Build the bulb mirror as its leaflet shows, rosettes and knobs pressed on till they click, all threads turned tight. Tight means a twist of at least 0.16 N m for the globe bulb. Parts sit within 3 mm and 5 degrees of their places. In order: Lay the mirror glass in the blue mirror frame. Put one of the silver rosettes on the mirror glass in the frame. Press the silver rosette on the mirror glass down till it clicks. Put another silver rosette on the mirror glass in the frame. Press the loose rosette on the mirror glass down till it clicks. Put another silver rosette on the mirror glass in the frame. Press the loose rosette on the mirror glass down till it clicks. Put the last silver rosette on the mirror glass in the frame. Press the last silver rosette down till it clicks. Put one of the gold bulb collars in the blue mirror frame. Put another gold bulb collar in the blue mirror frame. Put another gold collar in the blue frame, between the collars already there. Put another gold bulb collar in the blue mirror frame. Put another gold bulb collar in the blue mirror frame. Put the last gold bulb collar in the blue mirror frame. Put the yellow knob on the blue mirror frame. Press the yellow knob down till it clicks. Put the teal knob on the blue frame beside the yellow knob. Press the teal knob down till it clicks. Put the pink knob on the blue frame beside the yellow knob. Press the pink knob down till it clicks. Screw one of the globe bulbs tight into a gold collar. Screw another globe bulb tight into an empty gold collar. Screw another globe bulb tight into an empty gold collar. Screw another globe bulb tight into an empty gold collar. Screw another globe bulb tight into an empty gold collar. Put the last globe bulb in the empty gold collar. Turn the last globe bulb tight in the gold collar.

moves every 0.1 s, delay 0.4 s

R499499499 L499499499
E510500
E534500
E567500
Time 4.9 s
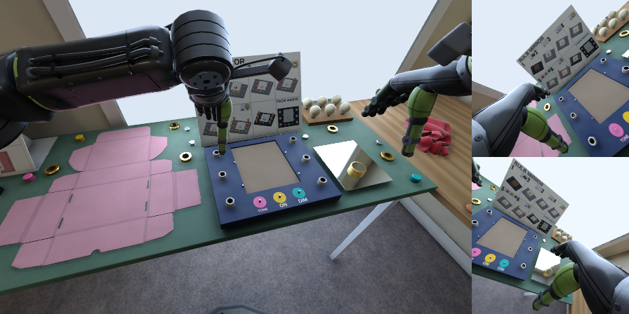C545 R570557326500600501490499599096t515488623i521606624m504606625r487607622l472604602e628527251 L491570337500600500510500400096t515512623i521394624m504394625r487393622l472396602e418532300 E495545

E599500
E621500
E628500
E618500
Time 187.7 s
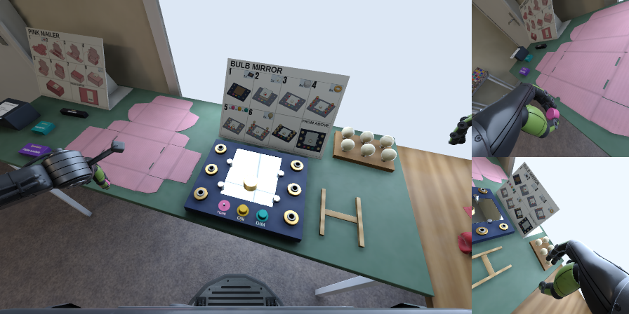C552 R619576317500600500479500598045t515517625i524577626m507577626r490540566l478539559e633547222 L403631326500600501566501425018t516469624i524438625m506436625r490457556l478458551e369563253 E500552

L556497494499533499500
L556497493500533499500
L556497493500533499500
L556497493500533500500
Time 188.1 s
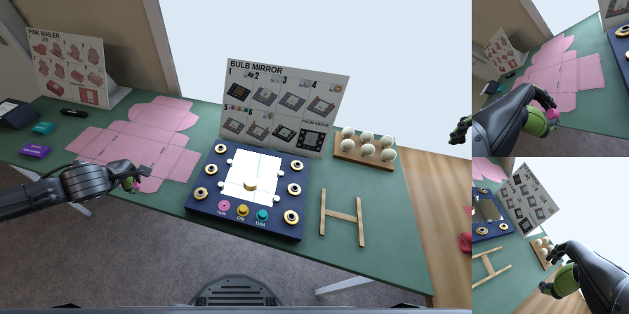C552 R619576317500600500479500598045t515517625i524577626m507577626r490540566l478539559e633547222 L428630323499600501521501402018t516469624i524438625m506436625r490457556l478458551e370566257 E500552

L556497493500533500500e519507533
L556496493500533500500e523504536
L555496493500533499500e527504536
L552497493499531499500e529503535
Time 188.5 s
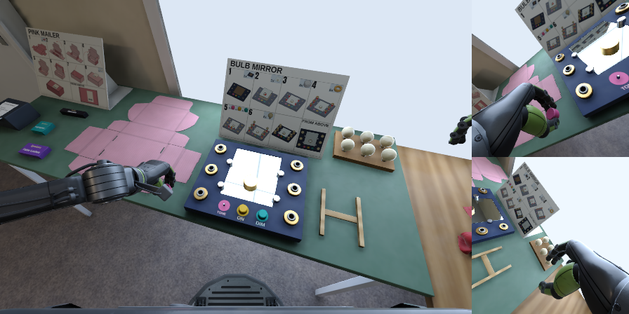C552 R619576317500600500479500598045t515517625i524577626m507577626r490540566l478539559e633547222 L452629320500600500471500404018t516469624i524438625m506436625r490457556l478458551e375571267 E500552

L546500494500527500500e530502532
L534509495500520500500
L521516496500513499500
L509515497500506499500
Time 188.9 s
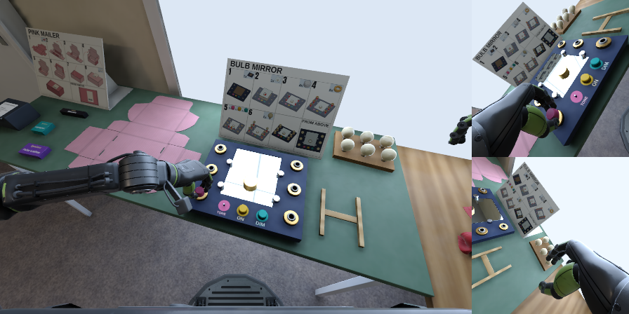C552 R619576317500600500479500598045t515517625i524577626m507577626r490540566l478539559e633547221 L477628317500600500429500430018t516469624i524438625m506436625r490457556l478458551e385574282 E500552

L501509499
hold
L499500499500500500500
L499499499
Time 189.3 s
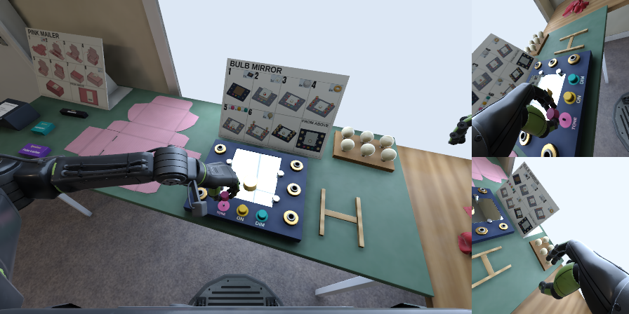C552 R619576317500600500479500598045t515517625i524577626m507577626r490540566l478539559e632547221 L492632315500600500410500456018t516469624i524438625m506436625r490457556l478458551e395576292 E500552

hold
hold
hold
hold
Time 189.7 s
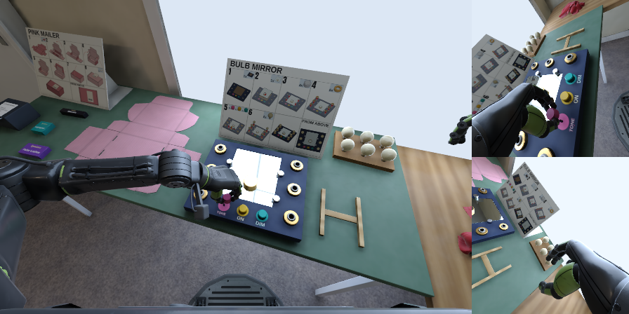C552 R619576317500600500479500598045t515517625i524577626m507577626r490540566l478539559e632547221 L493634315500600500410500457018t516469624i524438625m506436625r490457556l478458551e396578292 E500552

hold
L498499499
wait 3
L496503497502500499500
L492508494503500499500
L492511494
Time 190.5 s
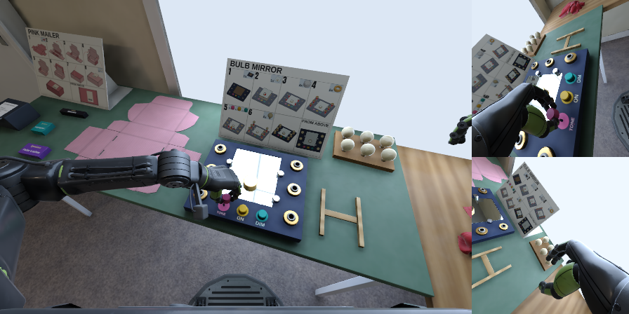C552 R619576317500600500479500598045t515517625i524577626m507577626r490540566l478539559e632547221 L492634315500600500410500457018t516469624i524438625m506436625r490457556l478458551e396577292 E500552

L495511497501500500500
L498509499
L499506499
L499503499
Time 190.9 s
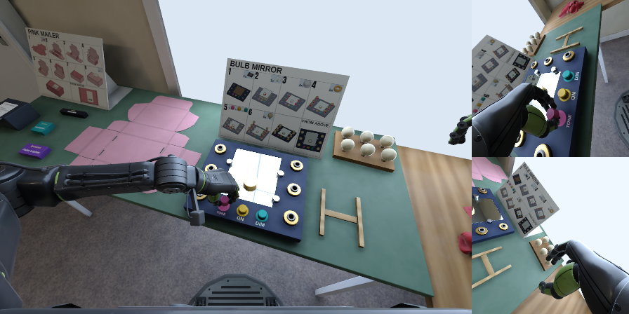C552 R619576317500600500479500598045t515517625i524577626m507577626r490540566l478539559e632547221 L491637314501600502410502457018t516469624i524438625m506436625r490457556l478458551e394579290 E500552

hold
hold
L499500500t500492498i499503499m500507497
L499501500t500497499i500501500m500502499
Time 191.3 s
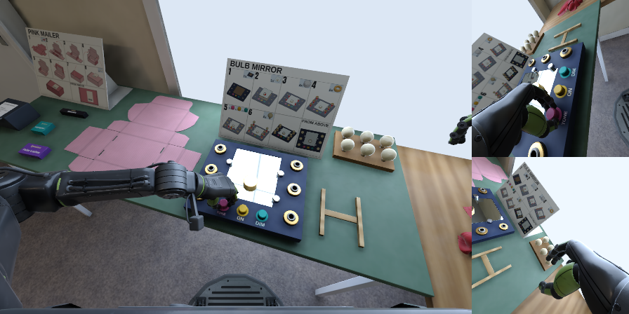C552 R619576317500600500479500598045t515517625i524577626m507577626r490540566l478539559e632547221 L490640314501600503410502457018t516469624i524438625m506436625r490457556l478458551e394581288 E500552

Lt500501500i500499500m500499500
L498499499t500503500i500497500m500496500
L499494499499500500500t500505500i500495500m500495500
L500487500497500500500t499507500i500492500m500493500r500502503l500502504
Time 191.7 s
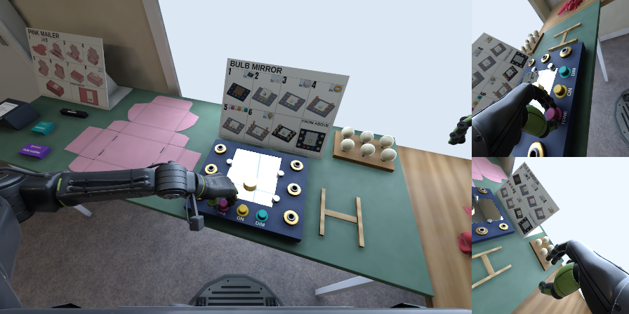C552 R619576317500600500479500598045t515517625i524577626m507577626r490540566l478539559e632547221 L490640314501600503410502457018t516470624i524437625m506436625r490457556l478458551e394581288 E500552

L503484502r500501503l500501503
L506485504i500496500m500497500r500502507l501502506
L513491507r500500504
L517498510m500501500r500500504l500500503
L512503507r500500502l500500502
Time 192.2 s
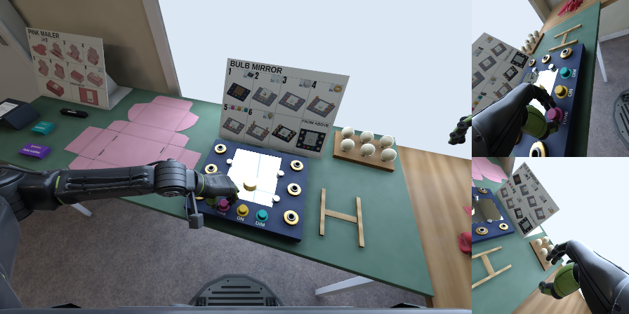C552 R619576317500600500479500598045t515517625i524577626m507577626r490540566l478539559e632547221 L490638314500600501410501457028t516475624i524432625m506431625r490457557l478459552e394579289 E500552

L503505502500500500500r500500502l500500502
L498506499
L498506499r500501501
L498508499r500501501
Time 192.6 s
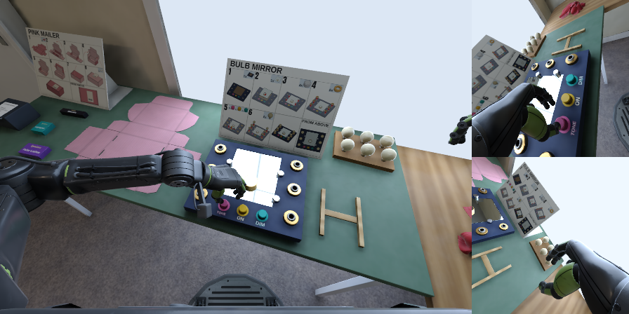C552 R619576317500600500479500598045t515517625i524577626m507577626r490540566l478539559e632547221 L495635317500600500410500457035t515478624i524428625m506428625r490459563l479461557e399579294 E500552

L499511499t500500501
L498511499t500500501
hold
hold
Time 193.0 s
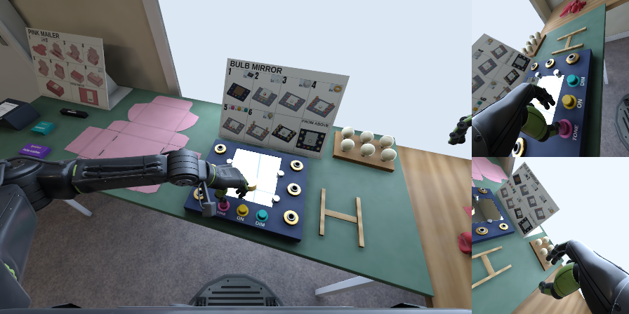C552 R619576317500600500479500598045t515517625i524577626m507577626r490540566l478539559e632547222 L497636318500600500410500457035t515478624i524428625m506429625r490459565l478461559e400580295 E500552

R499504507t500496500i500503500m500503500 L497504499e499498500
R500510515500499500500 L497498499e497496500
R501520526500498500500m500503500 L497490500t501501501
R502528535500497500500 L494481500500499499500t501506500i500495500m500495500
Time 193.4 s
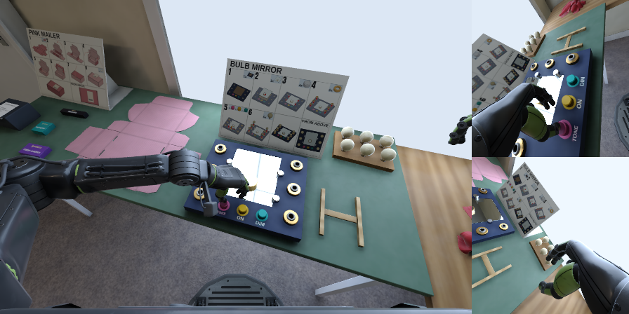C552 R619576317500600500479500598045t515517625i524577626m507577626r490540566l478539559e632547222 L497637318500600500410500457035t514478624i524428625m506429625r490460566l478461559e400580295 E500552

R502533541500496499500 L482475499501496499500
R503536545501496499500 L468473499501493500500
R502536545501496500500 L454472498500490500500t500502500m500498500
R502536545501496500500 L445472497500488500500
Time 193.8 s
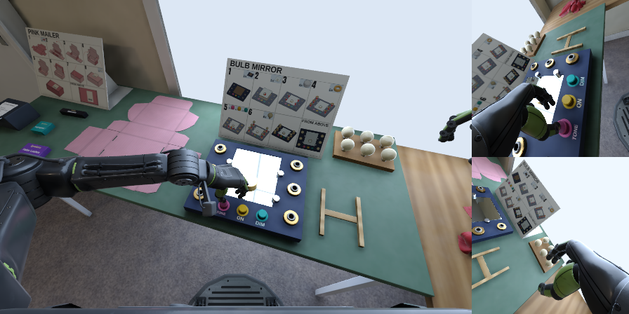C552 R620581323500600500478500598051t515514625i524579626m507580626r490540566l478539559e633548227 L496635318500600500410500457035t515478625i524428625m506429625r490460566l478461559e400578295 E500552

R503536546501497499500 L442473497500487499500
R504537546501497499500 L442473498500487499500
R503537544501496499500 L442473498499487500500
R503536540501497499500e480516546 L442473498499487501500
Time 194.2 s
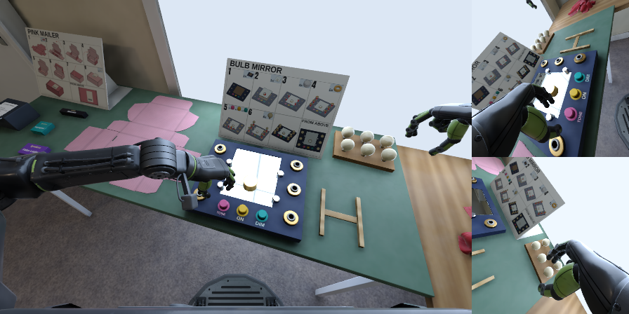C552 R621597342499600499472501596051t515514625i524580626m507580626r490540566l478539559e633552245 L483624317500600501414500448045t515483624i524423625m506424625r490460566l478461559e388571287 E500552

R502533528501498499500 L442472497500487500500
R501527515 L442472497500487500500
R500519505 L442472497500487500500
R500509501 L442473497500487500500
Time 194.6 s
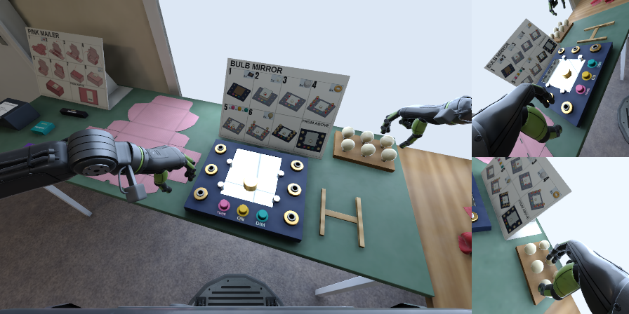C552 R623615364499600499466501594051t515514625i524580626m507580626r490540566l478539559e626561270 L456611316500600500428501431046t515484625i524423625m506423625r490460566l478461559e370558260 E500552

R500502500 L442473497500487500500
L442473497499487500500
L443473498499487500500e501497470
L443473498500487500500e503499477
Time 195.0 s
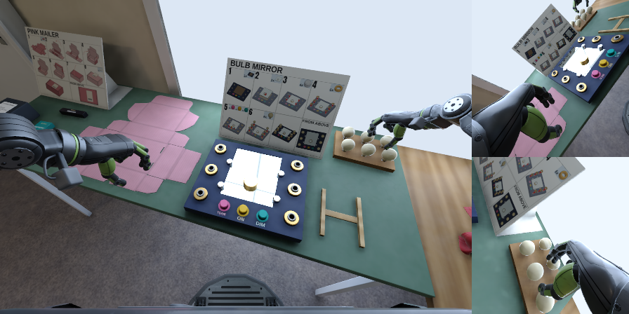C552 R623626370500600499465501594051t515514625i524580626m507580626r490540566l478539559e622565276 L434601316500600501441501419046t515484625i524423625m506423625r490460566l478461559e366552242 E500552

L443473497500487500500e503499481
L445474497500487500500e502500487
L453478497500489500500
L463483497500492501500
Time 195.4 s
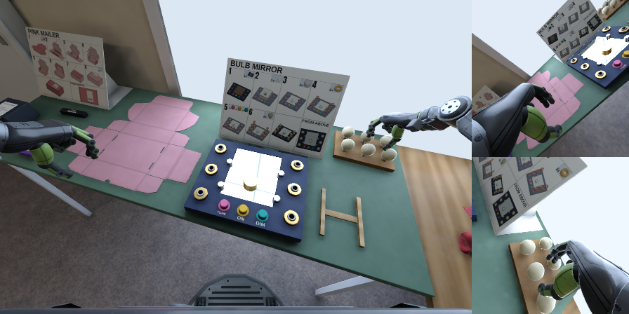C552 R623627371500600500465500594051t515514625i524580626m507580626r490540566l478539559e622565277 L409589315500600500459500409046t515484625i524423625m506423625r490460566l478461559e366548226 E500552

L478489498500495501500
L489494499500497500500
L496497499
hold
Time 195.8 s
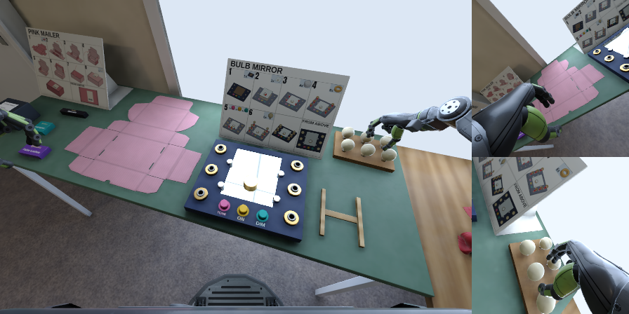C552 R623627371500600500465500594051t515514625i524580626m507580626r490540566l478539559e622565277 L386579314501600500476501403046t515484625i524423625m506423625r490460566l478461559e368548219 E500552

hold
hold
hold
hold
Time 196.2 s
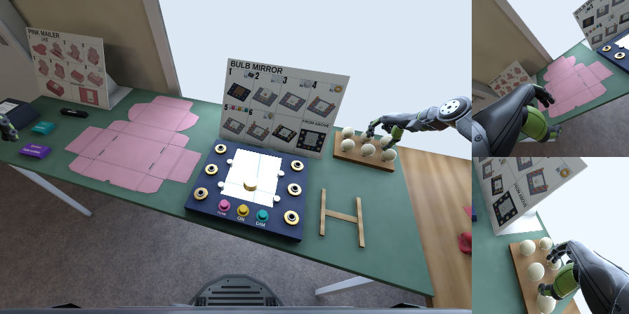C552 R623627371500600500465500594051t515514625i524580626m507580626r490540566l478539559e622565276 L379576314501600500482500402046t515484625i524423625m506423625r490460566l478461559e368548219 E500552

L501499499
hold
L501499499
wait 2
R496502498
R492506497
R493512497
R496516499
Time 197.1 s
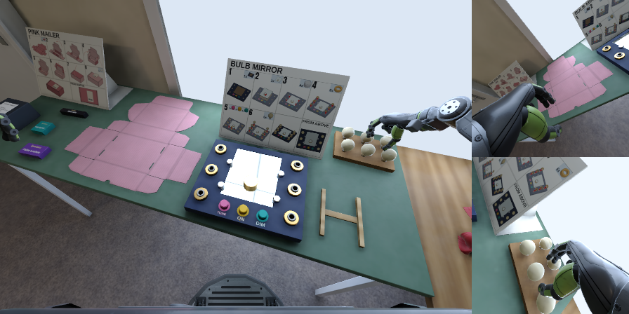C552 R623627371500600500465500594051t515514625i524580626m507580626r490540566l478539559e622565276 L380576314501600500481500402046t515484625i524423625m506423625r490460566l478461559e368548219 E500552

R498518499
R499517499t500506500i500495500m500494500
R500511499
R500505499t500506500i500495500
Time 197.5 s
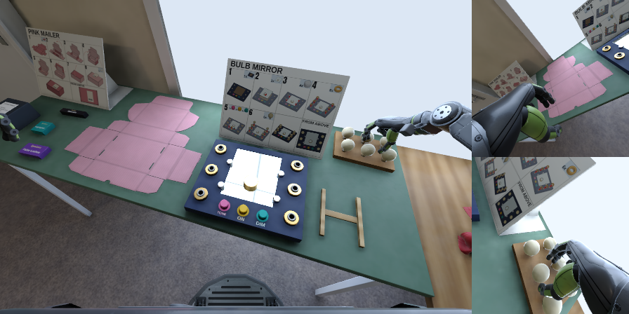C552 R621631370500600500465500594051t515514625i524580626m507580626r490540566l478539559e622566276 L380576314501600500481500402046t515484625i524423625m506423625r490460566l478461559e368548219 E500552

R500501499t500505500i500494500m500494500
Rt500502499i499498499m500498499
Rt500508498i499496499m500496498r500500499l501500499
Rt501515497i499495499m500494498r500500497l501500497
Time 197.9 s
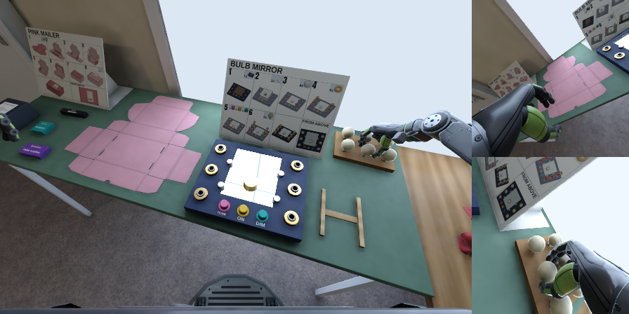C552 R620638370500600500465500594042t515518625i524576626m507575626r490540566l478539559e621570277 L380576314501600500481500402046t515484625i524423625m506423625r490460566l478461559e368548219 E500552

Rt501517497i499493499m499493498
Rt501516497m499492498r500500497
Ri499492499r500500497l501501497
hold
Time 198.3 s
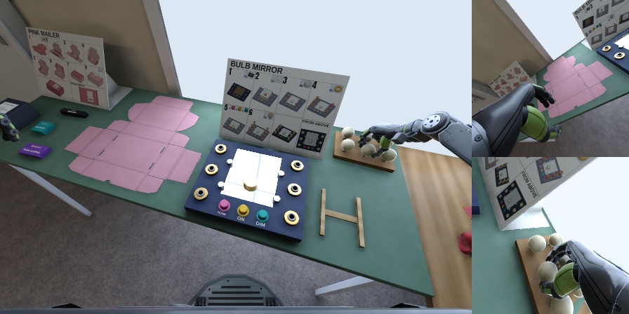C552 R620638370500600500465500594039t515519624i524573625m507574625r490540565l479539559e621570277 L380576314501600500481500402046t515484625i524423625m506423625r490460566l478461559e368548219 E500552

Rr500500497
Rr500500497l500500498
R500497499
R500490499
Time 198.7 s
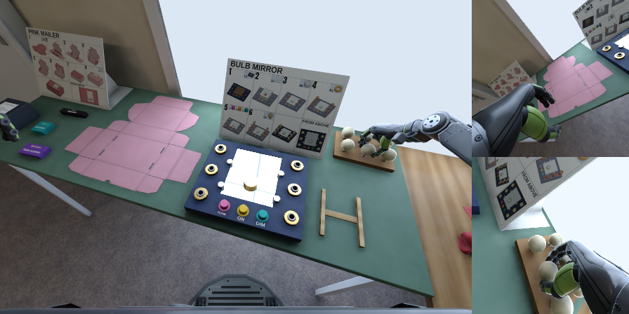C552 R620638370500600500465500594038t515521624i523573625m506574625r490540561l479539555e621570277 L380576314501600500481500402046t515484625i524423625m506423625r490460566l478461559e368548219 E500552

R500480499t500516497r500501498l500501499
R497466498500499500500
R491457497500497500500
R477464492500493501500r499501499l500501499
R461477488500489501500
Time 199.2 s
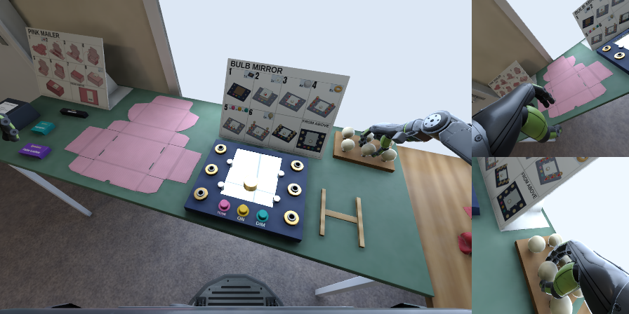C552 R620636370500600500465500594038t515521624i524573626m506574625r490540558l479540553e621569277 L380576314501600500481500402046t515484625i524423625m506423625r490460566l478461559e368548219 E500552

R449488484500485500500e505493493
R442494482500483500500r500502499e503495496
R439497481500483501500e500500501
R438498481499483501500e498502503
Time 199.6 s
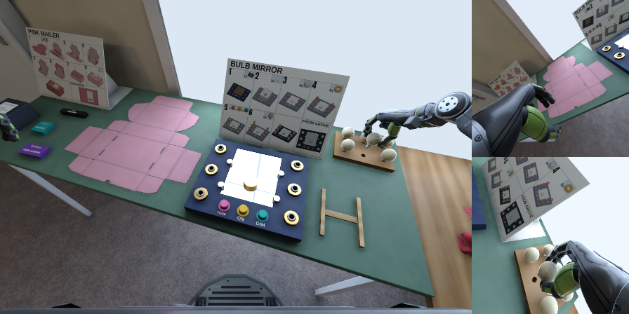C552 R615622369500600500460500592038t515521624i523573626m506574625r490541557l479541552e624563273 L380576314501600500481500402046t515484625i524423625m506423625r490460566l478461559e368548219 E500552

R439498482499482500500e495502509
R439498482500482500500e493502513
R439497482500483501500e492502514
R439498481500483501500
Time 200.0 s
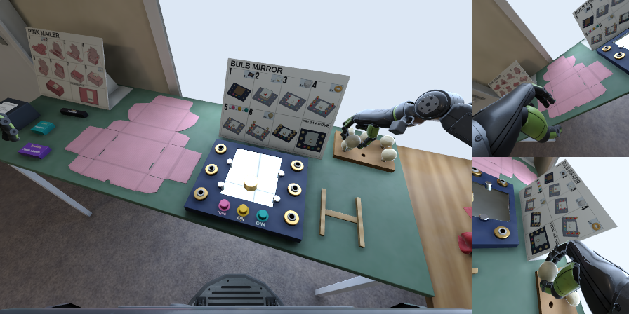C552 R591618361500600501440500580038t515521624i523573626m506574625r490543556l478541551e626562271 L380576314501600500481500402046t515484625i524423625m506423625r490460566l478461559e368548219 E500552

R439498481500482501500
R440498481500482501500
R440497481500483500500
R440497481500483500500e475503529
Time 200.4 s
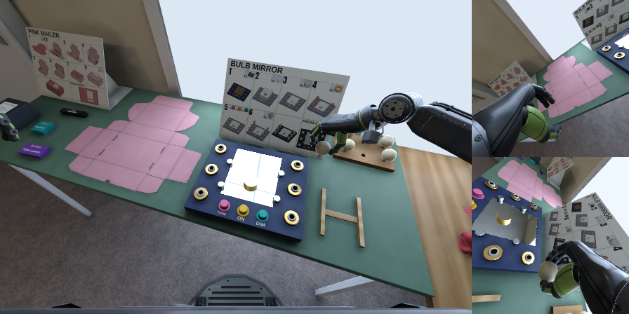C552 R561618352500600500419500559038t515521624i523573626m506574625r490543556l478541551e622563278 L380576314501600500481500402046t515484625i524423625m506423625r490460566l478461559e368548219 E500552

R440497481500483501500e471503530
R439497481500482501500e466504531
R440498481500482500500e461505531
R440498482500483500500e457506529
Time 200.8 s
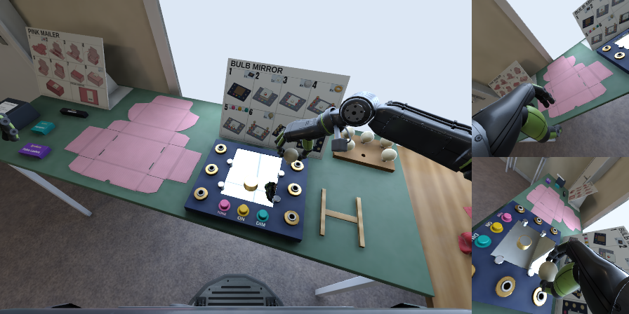C552 R538617345500600500407500538038t515521624i523573626m506574625r490543556l478541551e615565286 L380576314501600500481500402046t515484625i524423625m506423625r490460566l478461559e368548219 E500552

R440498481500483501500e454503527
R441497481500483501500
R444497482500484501500
R450499484500485501500
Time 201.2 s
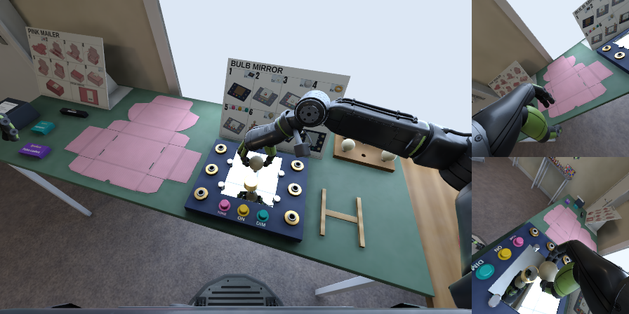C552 R511616337501600500401501512038t515521624i523573626m506574625r490543556l478541551e601567300 L380576314501600500481500402046t515484625i524423625m506423625r490460566l478461559e368548219 E500552

R463508487500489500500
R476516491500493500500
R489516495
R498509498501499501500
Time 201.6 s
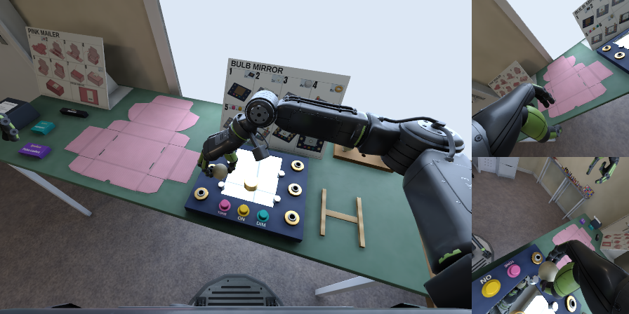C552 R485616329500600500401500486038t515521624i523573626m506574625r490543556l478541551e580568310 L380576314501600500481500402046t515484625i524423625m506423625r490460566l478461559e368548219 E500552

R501503499
hold
hold
hold
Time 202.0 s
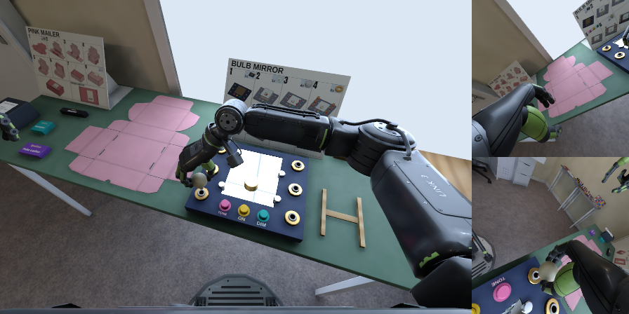C552 R473621325501600500403501474038t515521624i523573626m506574625r490543556l478541551e568572312 L380576314501600500481500402046t515484625i524423625m506423625r490460566l478461559e369548219 E500552

hold
Rt500515496m501492498
hold
hold
